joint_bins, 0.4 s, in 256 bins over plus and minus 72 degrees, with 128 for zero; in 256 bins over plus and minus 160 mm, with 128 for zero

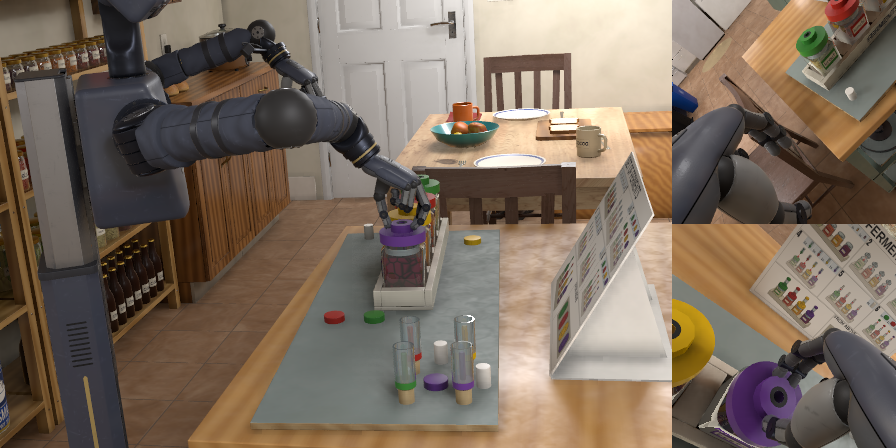R joints 107 55 -113 123 57 -80 98, 510 -242 169, 0 1 -100, 91 -41 -1, 35, tips 14 21 124, 24 72 126, 5 70 125, -10 43 56, -22 42 51. L joints 141 87 -124 104 111 -72 -24, 461 410 285, 1 0 -100, -76 64 -1, 56, tips 16 -11 124, 23 -82 126, 6 -82 125, -10 -40 66, -21 -39 59. Torso joints 674. Base. Camera 29 -1897 669, 20 94 -28, 97 -23 -8

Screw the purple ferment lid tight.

125 104 130 106 157 92 195 52 128 128 128 128 128 128 128 128 128 128 128 128 128 128 128 128 128 128 128 128 128 128 148 128 128 128 128 128 128 128 128 128 128 128 128 128 128 128 128 128 128 128
